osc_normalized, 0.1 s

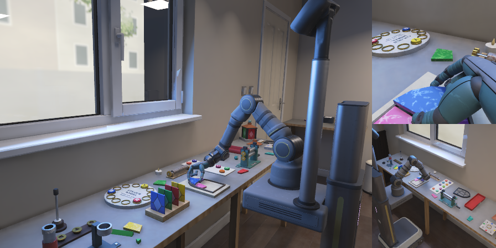R 470 106 37, -24 71 -67, 94 33 0, 30, tips 12 10 104, 12 65 105, 5 38 52. Base. Camera -245 1151 524, 59 -79 -16, -80 -60 2

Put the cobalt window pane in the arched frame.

[0.000, 0.000, 0.000, 0.000, 0.000, 0.000, 0.30, 0.000, -0.032, 0.000, 0.001, 0.032, 0.000, 0.000, 0.000, 0.000, 0.000, 0.000, 0.000]
